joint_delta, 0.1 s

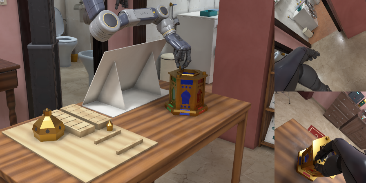R joints 42 36 -83 86 -1 -84 82, 514 -194 178, 0 1 -100, 77 -64 -1, 7, tips 14 35 125, 23 54 125, 7 59 125, -10 43 56, -22 42 51. L joints 79 20 -11 119 9 -102 -3, 244 549 354, 0 0 -100, -50 -86 0, 96, tips 15 12 123, 21 -106 124, 4 -106 125, -13 -107 122, -28 -104 102. Torso joints 791. Base. Camera 283 -1621 553, 3 94 -33, 100 -3 1

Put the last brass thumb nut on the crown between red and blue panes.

R395507581444489394633493t501513496i499498499m500492497r501499500l500500500 L501500501501502498499500 B500500500
